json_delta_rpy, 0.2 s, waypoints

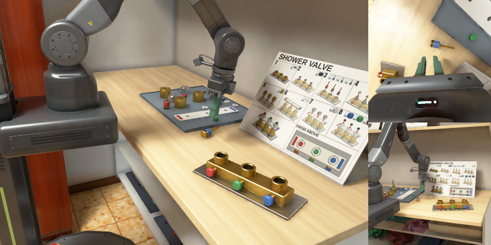R 478 -94 901, -10 11 -99, 71 71 1, 18. Base. Camera 53 -951 1258, 33 86 -38, 94 -34 2

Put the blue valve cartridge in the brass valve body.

{"arm": {"position": {"x": 6.6, "y": 5.4, "z": -0.7}, "rotation": {"roll": 2.9, "pitch": 3.1, "yaw": 8.0}, "grip": 0.32}}
